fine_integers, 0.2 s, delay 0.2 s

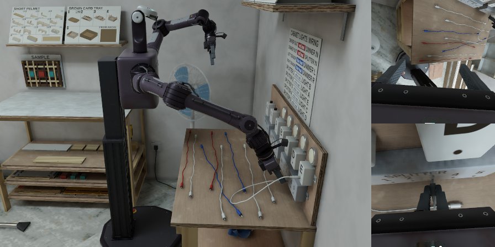R 643 -539 932, 54 -6 -84, -11 -99 0, 10. L 461 260 1274, 6 -49 -87, -7 -87 49, 110. Base. Camera 203 -1640 1622, 4 93 -37, 100 -5 -1
64347,-53898,93164,29788,-1686,8746,1016,46066,25965,127432,26239,-746,1096,11000,0,0,0

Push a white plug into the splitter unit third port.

65852,-54037,93401,29778,-1686,8789,39,45914,25957,127488,26229,-749,1100,11000,4,2,-5
